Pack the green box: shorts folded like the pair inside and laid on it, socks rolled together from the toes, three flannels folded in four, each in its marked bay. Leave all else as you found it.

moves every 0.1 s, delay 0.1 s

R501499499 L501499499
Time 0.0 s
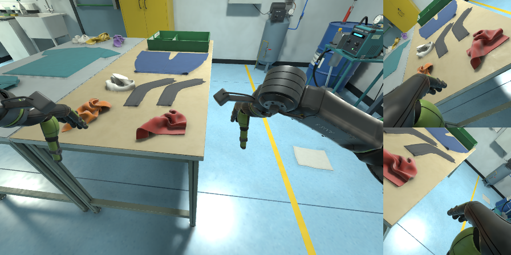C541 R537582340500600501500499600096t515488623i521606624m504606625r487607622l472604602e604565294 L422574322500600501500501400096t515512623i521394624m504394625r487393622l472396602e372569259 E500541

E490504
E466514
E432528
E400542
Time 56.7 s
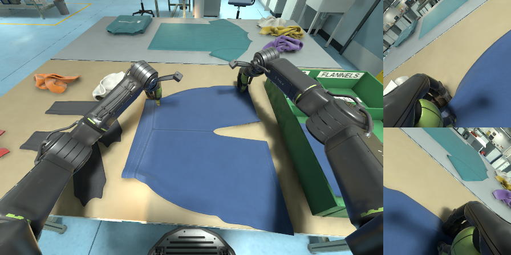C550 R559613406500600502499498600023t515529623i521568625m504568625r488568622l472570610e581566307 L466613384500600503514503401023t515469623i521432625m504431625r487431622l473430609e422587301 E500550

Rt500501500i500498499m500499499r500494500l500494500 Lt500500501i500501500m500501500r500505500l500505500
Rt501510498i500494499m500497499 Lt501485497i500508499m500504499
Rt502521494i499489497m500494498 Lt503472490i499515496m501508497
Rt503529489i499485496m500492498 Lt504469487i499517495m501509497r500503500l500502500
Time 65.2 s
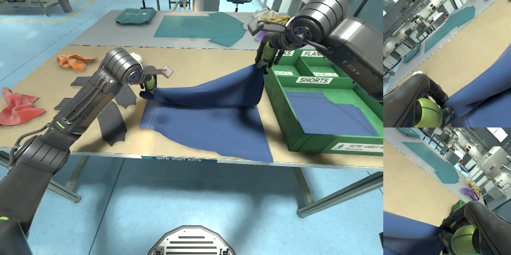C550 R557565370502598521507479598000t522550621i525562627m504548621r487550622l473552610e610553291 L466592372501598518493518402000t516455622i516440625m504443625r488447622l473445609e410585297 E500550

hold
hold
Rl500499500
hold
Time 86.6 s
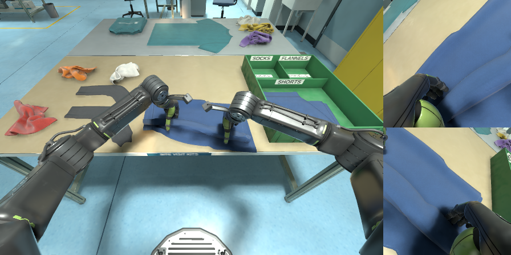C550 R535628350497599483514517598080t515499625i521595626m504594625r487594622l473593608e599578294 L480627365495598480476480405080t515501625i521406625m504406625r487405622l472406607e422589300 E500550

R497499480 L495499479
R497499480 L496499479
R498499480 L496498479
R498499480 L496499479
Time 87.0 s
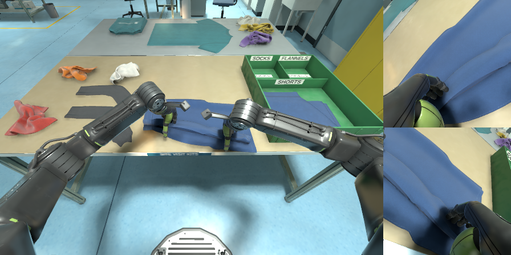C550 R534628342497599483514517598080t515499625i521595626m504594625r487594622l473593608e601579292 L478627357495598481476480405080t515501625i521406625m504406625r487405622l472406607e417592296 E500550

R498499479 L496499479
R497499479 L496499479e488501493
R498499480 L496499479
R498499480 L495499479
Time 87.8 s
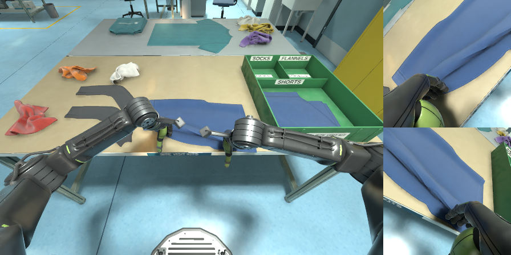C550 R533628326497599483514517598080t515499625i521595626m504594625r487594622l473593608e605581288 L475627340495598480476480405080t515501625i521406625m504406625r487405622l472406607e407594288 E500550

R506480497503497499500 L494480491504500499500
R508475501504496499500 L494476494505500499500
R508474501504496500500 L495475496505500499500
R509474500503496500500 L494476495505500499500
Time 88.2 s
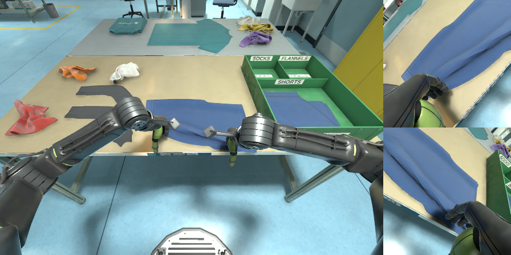C550 R535621324499599487510513599080t515499625i521595626m504594625r487594622l473593608e607578287 L473620336496599485476485404080t515501625i521406625m504406625r487405622l472406607e403593286 E500550

R508476500503496500500 L494478495504500499500
R504485500 L496486497503500499500
R501494500 L499494498
hold
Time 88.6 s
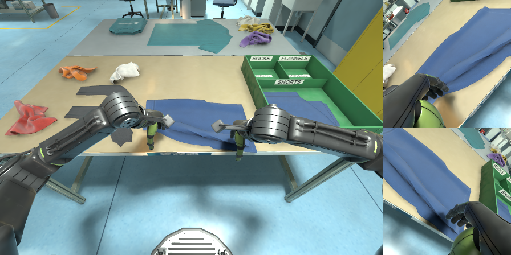C550 R538612325499600491505509599080t515499625i521595626m504594625r487594622l473593608e611573286 L470612335498600492476492403080t515501625i521406625m504406625r487405622l472406607e400590286 E500550

hold
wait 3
L500498498
hold
hold
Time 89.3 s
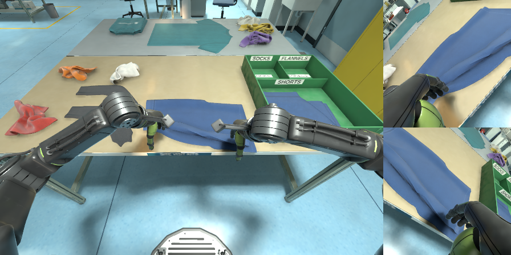C550 R538612325499600491505509599080t515499625i521595626m504594625r487594622l473593608e611573286 L470612335498600492476491403080t515501625i521406625m504406625r487405622l472406607e400590286 E500550

hold
R513494501501497500500 L515501509498501501500
R526489504502494500500 L529502519497503501500
R533487505502493500500e529481471 L537502523496504501500
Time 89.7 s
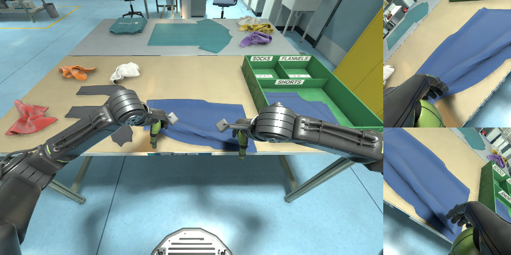C550 R542611325500600492502508600080t515499625i521595626m504594625r487594622l473593608e613572284 L475612337497599490475489404080t515501625i521406625m504406625r487405622l472406607e403590288 E500550

R533487505501492501500 L536502523496504501500
R532487505501492501500 L535502522497503501500
R531487505501493500500 L534502522497503501500
R531487504501493500500 L533502522497504501500
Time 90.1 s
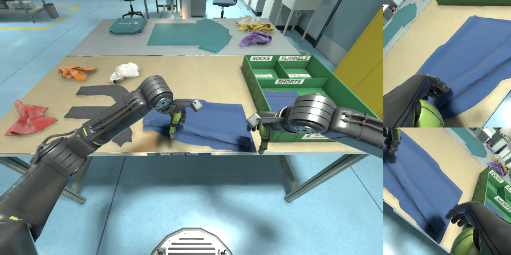C550 R555606328500600493491507599080t515499625i521595626m504594625r487594622l473593608e623565271 L490613347495599484470483406080t515501625i521406625m504406625r487405622l472406607e418589298 E500550

R528488504502493500500 L532503523497503501500
R518492502501496500500 L525508520
L516514517
L511517517
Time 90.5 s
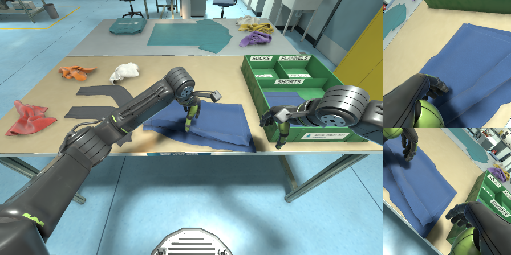C550 R565602329501600495483505598080t515499625i521595626m504594625r487594622l473593608e629560260 L502616356492598480467478408080t515501625i521406625m504406625r487405622l472406607e433586305 E500550

L510516515
L506513509
L502511502
L500510499
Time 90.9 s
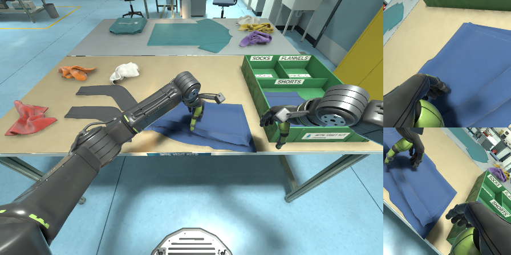C550 R565602329501600495483505598080t515499625i521595626m504594625r487594622l473593608e629560260 L506622362493598480467479408080t515501625i521406625m504406625r487405622l472406607e440586305 E500550

R499499499 L499509498
L498509499e498501499
L498509499
hold
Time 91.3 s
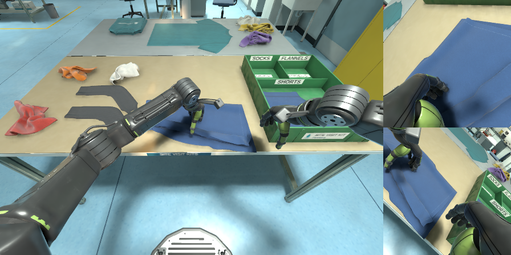C550 R565602329501600495483505598080t515499625i521595626m504594625r487594622l473593608e629560260 L506627362493598480467479408080t515501625i521406625m504406625r487405622l472406607e439588304 E500550

L500501499
L500499499500501500500
hold
hold
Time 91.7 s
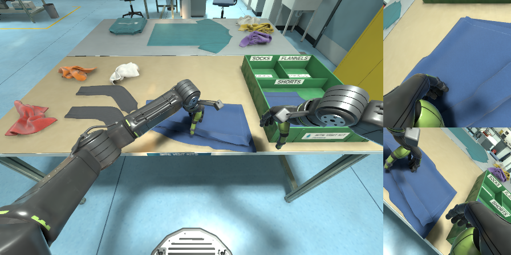C550 R565602329501600495483505598080t515499625i521595626m504594625r487594622l473593608e629560260 L506629362492598480466479408080t515501625i521406625m504406625r487405622l472406607e439588304 E500550

hold
hold
hold
R498499499
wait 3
L497499492
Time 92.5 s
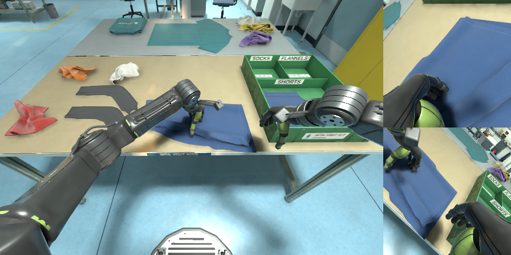C550 R565602329501600495483505598080t515499625i521595626m504594625r487594622l473593608e629560261 L506629362492598480466479408080t515501625i521406625m504406625r487405622l472406607e439588304 E500550

L495499485
L494499483
L494498483
L494499483
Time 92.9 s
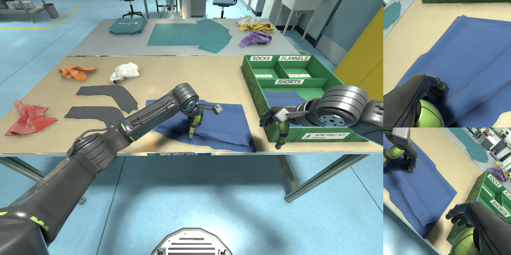C550 R565602329501600495483505598080t515499625i521595626m504594625r487594622l473593608e629560261 L505629357492598481466479408080t515501625i521406625m504406625r487405622l472406607e436590303 E500550

L495499483
L495499483
L494499483
L495499483
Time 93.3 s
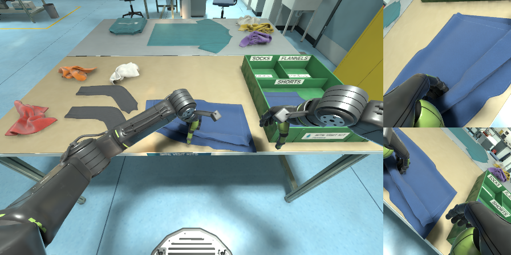C550 R565602329501600495483505598080t515499625i521595626m504594625r487594622l473593608e629560261 L503629350492598481466479408080t515501625i521406625m504406625r487405622l472406607e432593300 E500550

L495499483
L495499484
L495499485
L495499485
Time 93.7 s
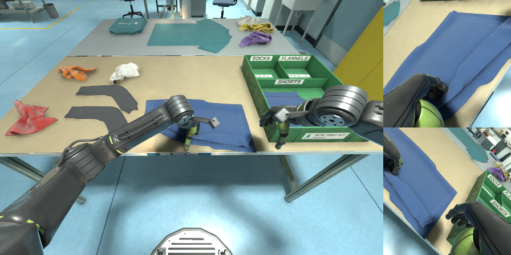C550 R565602330501600495483505598080t515499625i521595626m504594625r487594622l473593608e629560261 L500629343492598481466479408080t515501625i521406625m504406625r487405622l472406607e428595298 E500550

L496500485
L495500485
L495499485
L496499485
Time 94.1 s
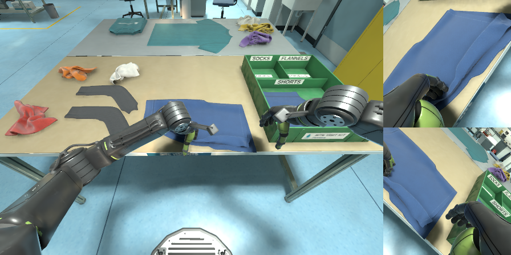C550 R565602330501600495483505598080t515499625i521595626m504594625r487594622l473593608e629560261 L499629337492598481466479408080t515501625i521405625m504406625r487405622l472406607e425597296 E500550

L496500485
L495500485
L495500485e492501497
L495500485
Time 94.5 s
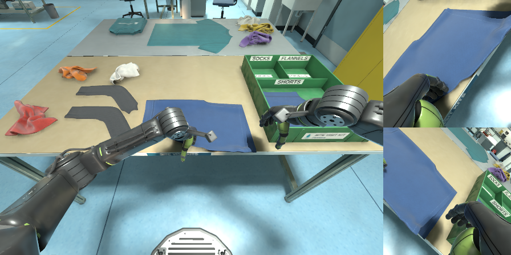C550 R565602330501600495483505598080t515499625i521595626m504594625r487594622l473593608e629560261 L497629331492598481466479408080t515501625i521406625m504406625r487405622l472406607e422598294 E500550

L496499487
L497499491
hold
hold
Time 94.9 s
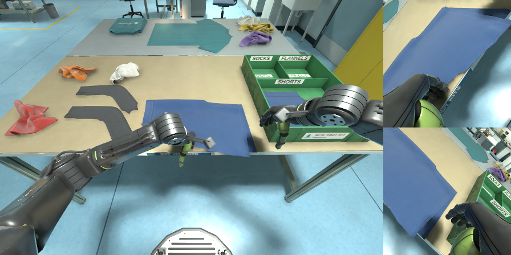C550 R565602330501600495483505598080t515499625i521595626m504594625r487594622l473593608e629560261 L496629326492598481466479408080t515501625i521406625m504406625r487405622l472406607e420599293 E500550

hold
hold
L494484500
L488470501
L486464502
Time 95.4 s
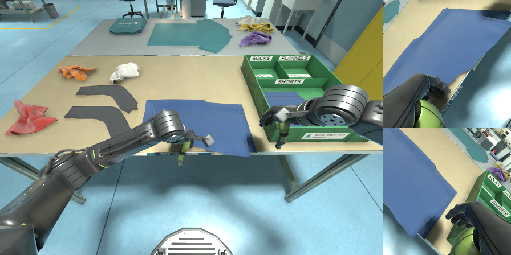C550 R565602330501600495483505598080t515499625i521595626m504594625r487594622l473593608e629560261 L495627326492598480466479408080t515501625i521406625m504406625r487405622l472406607e419598293 E500550

L484467502
L474475505501500499500
L463485508
L457490510501500499500
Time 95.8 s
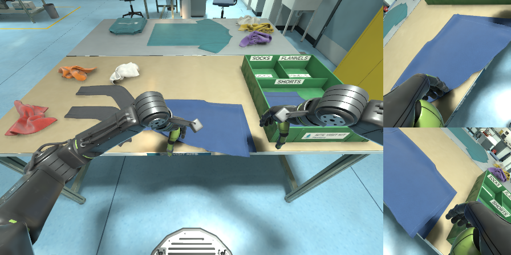C550 R565602330501600495483505598080t515499625i521595626m504594625r487594622l473593608e629560261 L485613328493598482466480408080t515501625i521406625m504406625r487405622l472406607e414592295 E500550

L457490510502500499500
L457490510
L457490511501500500500
L458490511502500500500
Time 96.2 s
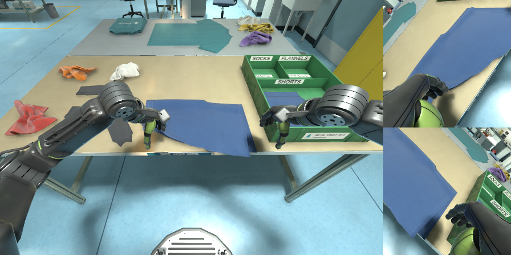C550 R565602330501600495483505598080t515499625i521595626m504594625r487594622l473593608e629560261 L467609333494598484466483408080t515501625i521406625m504406625r487405622l472406607e400588288 E500550

L458490511
L457490510502499499500
L460490509
L475494505501500500500
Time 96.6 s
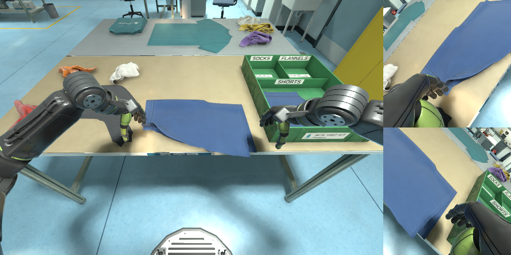C550 R565602330501600495483505598080t515499625i521595626m504594625r487594622l473593608e629560261 L449605338495599486466485407080t515501625i521406625m504406625r487405622l472406607e389583280 E500550

L491497502
hold
hold
L506505511499496500500
